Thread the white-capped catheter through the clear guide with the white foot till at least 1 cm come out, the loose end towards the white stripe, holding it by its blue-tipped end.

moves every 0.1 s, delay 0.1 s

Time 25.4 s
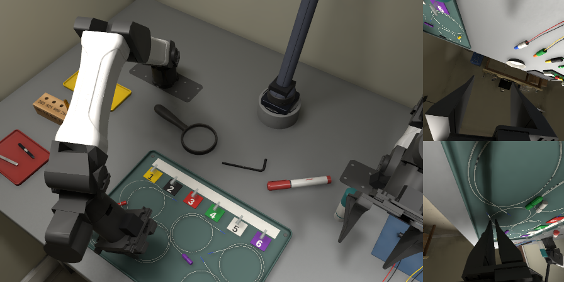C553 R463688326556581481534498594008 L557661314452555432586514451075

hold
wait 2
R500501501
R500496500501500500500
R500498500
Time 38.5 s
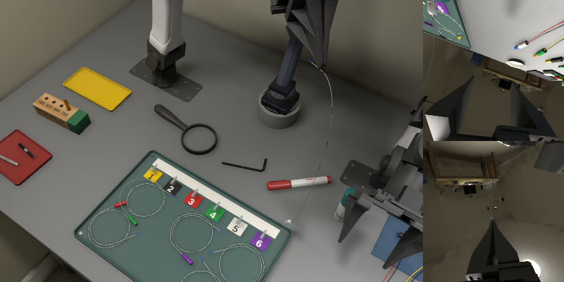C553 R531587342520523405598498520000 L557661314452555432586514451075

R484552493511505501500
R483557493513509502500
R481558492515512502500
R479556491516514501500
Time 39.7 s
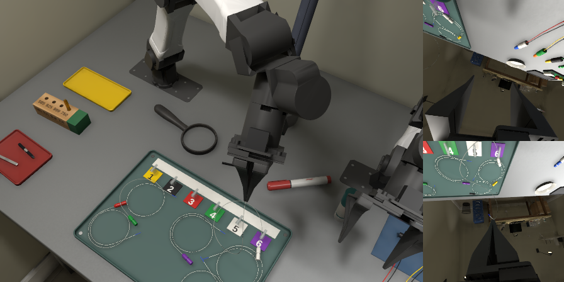C553 R510651331478573435594498465000 L557661314452555432586514451075

R481552493511512495500
R485548493508509496500
R489543494506506496500
R491539496506504497500
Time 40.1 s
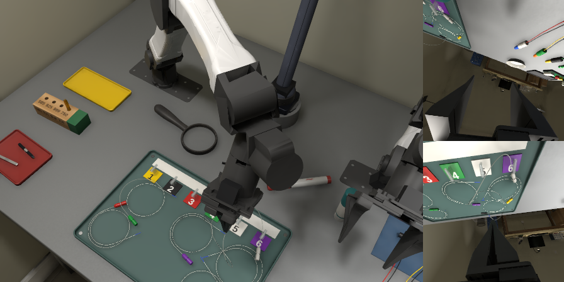C553 R503671328473583451586498450000 L557661313452555432586514451075

R493532498
R495525500
R497518501502500500500
R499512500
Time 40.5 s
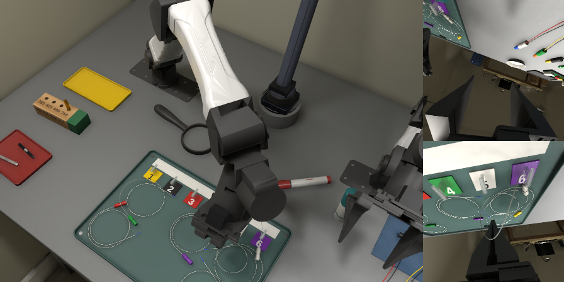C553 R500683327474586456585498447000 L557661314452555432586514451075

R500507499
hold
hold
hold
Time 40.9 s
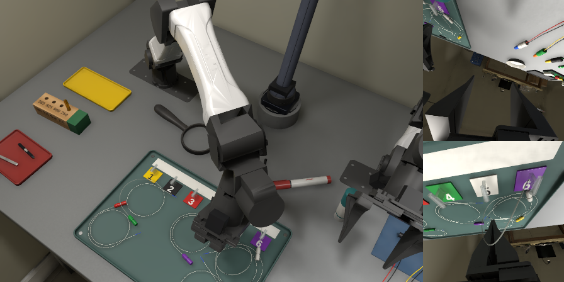C553 R500685327474586457585499447000 L557661314452555432586514451075

R502500499498500500500
R504498498497500500500
R503498499496501500500
R503499500495502501500
R503499502494502502500
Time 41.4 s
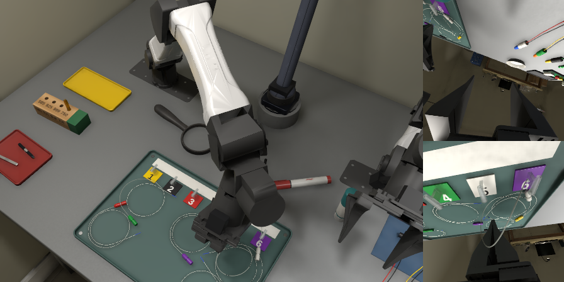C553 R501685327474585454584497446000 L557661314452555432586514451075

R502498502493502503500
R502497502492503503500
R501498501492503503500
R501499501493503503500
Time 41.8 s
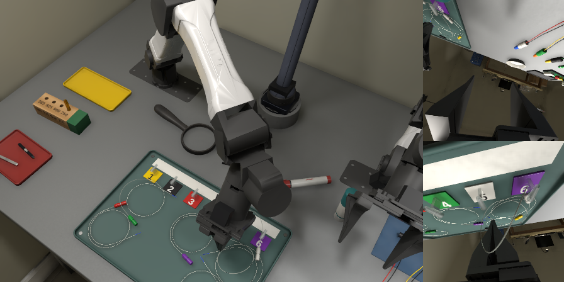C553 R502685328469580448583496444000 L557661314452555432586514451075

R501499502494502503500
R501499502
R501498502
hold
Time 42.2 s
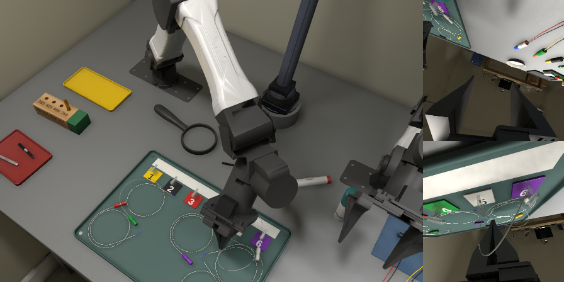C553 R502686328465575444582495442000 L557661314452555432586514451075

R501497501
hold
hold
R501499502
R501499503
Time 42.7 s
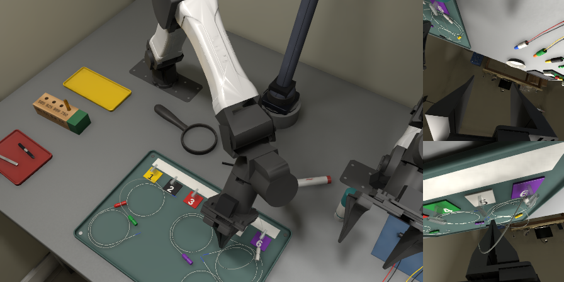C553 R502686329465575444582495442000 L557661314452555432586514451075

R501499503499501500500
R501499502
hold
R500498501499500500500
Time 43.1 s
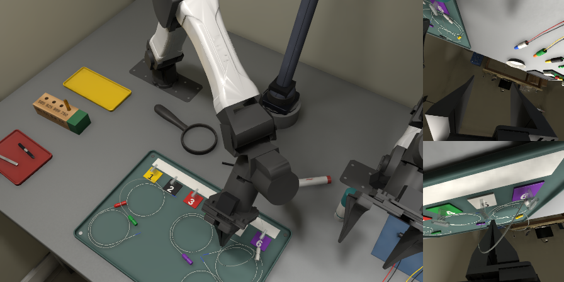C553 R503686330465575444581495442000 L557661314452555432586514451075

hold
hold
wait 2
R502498502
R503498504
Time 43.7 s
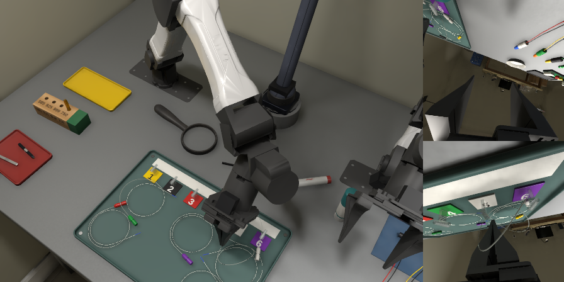C553 R503687330465575444581495442000 L557661314452555432586514451075

R503498506500500500500
R503498506
R504498507
R505499508
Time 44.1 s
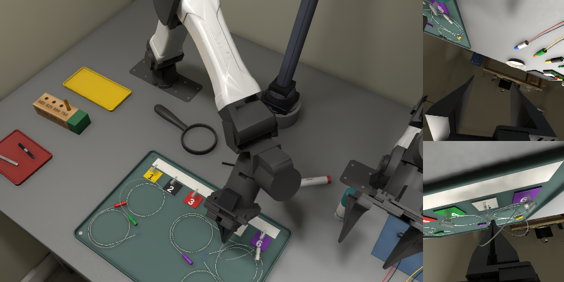C553 R504686332465575444581495442000 L557661314452555432586514451075

R505499508
R505498508
R506496508
R506496508
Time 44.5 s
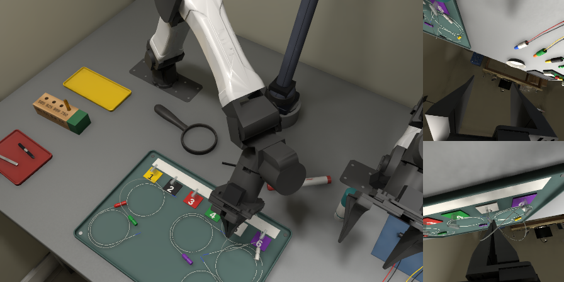C553 R506687335465575444581495442000 L557661314452555432586514451075

R505496509
R504496509
R503496507
R503497504
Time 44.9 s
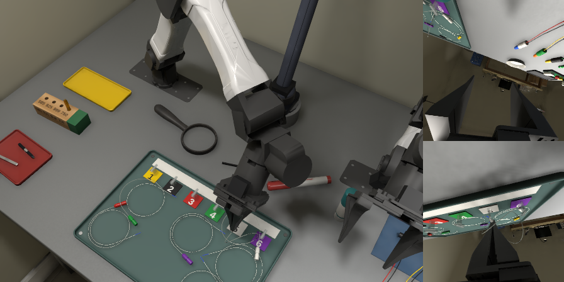C553 R508686338465575444581495442000 L557661313452555432586514451075

R501497503
hold
R500498501
hold
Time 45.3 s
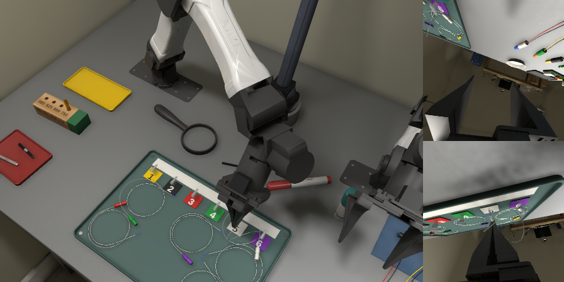C553 R508685339465575444581495442000 L557661314452555432586514451075

hold
hold
hold
hold
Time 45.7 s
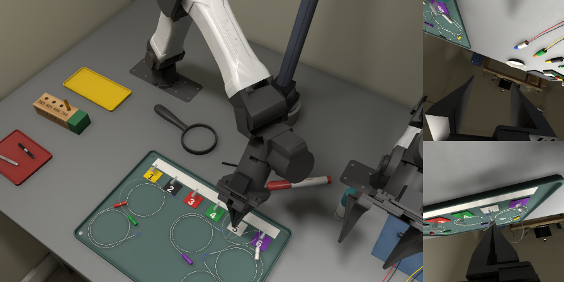C553 R508685339465575444581495442000 L557661314452555432586514451075

hold
hold
R501498501499500500509
hold
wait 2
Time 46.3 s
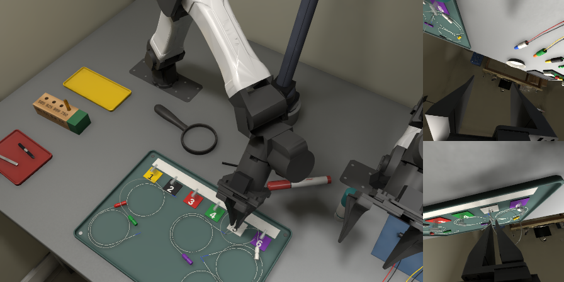C553 R509685339465575444581495442009 L557661314452555432586514451075

hold
R501495500
R503490500499500500500
R503483501
R502477501
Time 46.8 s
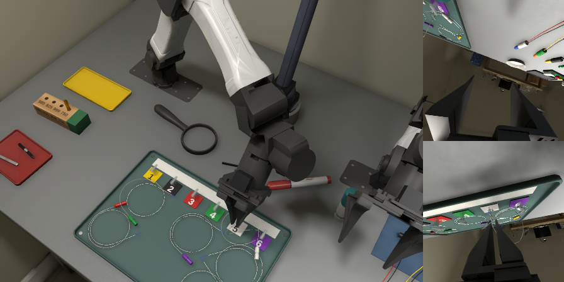C553 R509684339465575444581495442009 L557661314452555432586514451075

R498470503499497499500
R495467505500494499505
R494468510502489499500
R491475513503485499515
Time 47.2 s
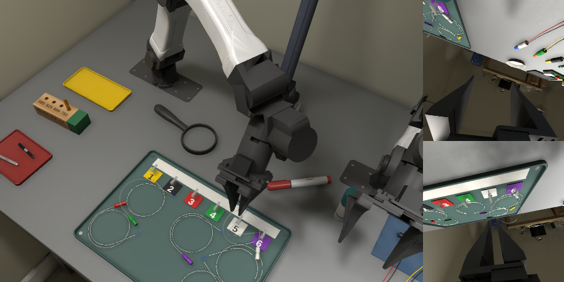C553 R508673341468575442585495447014 L557661313452555432586514451075

R488481515503482499500
R486486515503481499516
R486489515504481499500
R486491515504482499514
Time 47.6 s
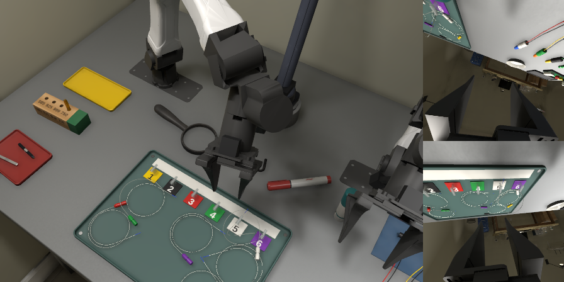C553 R504666346484578440595495468045 L557661314452555432586514451075

R485493516503483499500
R485494515502485499512
R485496514502487499500
R487497512502490499504
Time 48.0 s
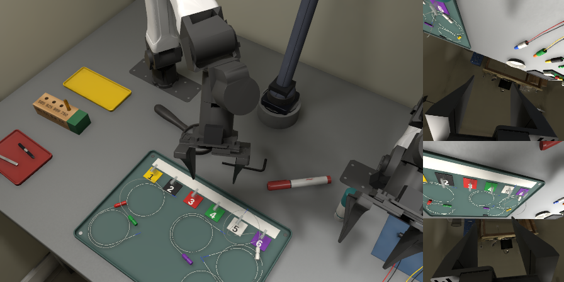C553 R498664352497581442599495489071 L557661313452555432586514451075

R489499510501493500500
R493499507501496500500
R496499504
hold
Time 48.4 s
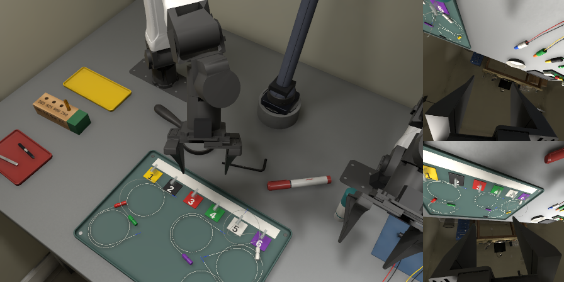C553 R494663356503582443600495498075 L557661314452555432586514451075

hold
R499499501
hold
hold
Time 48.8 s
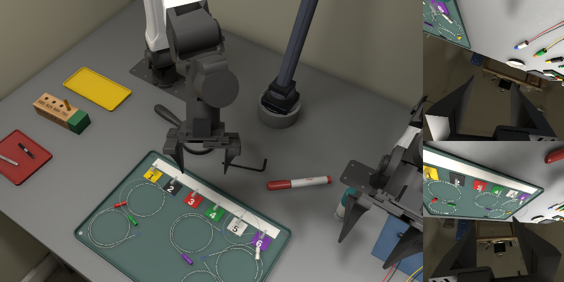C553 R494663356503582443600495498075 L557661313452555432586514451075

hold
hold
hold
hold
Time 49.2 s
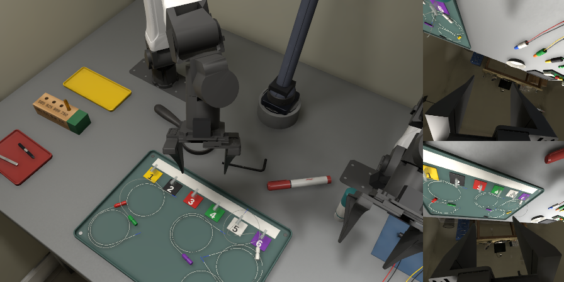C553 R494663356503582443600495498075 L557661314452555432586514451075

done
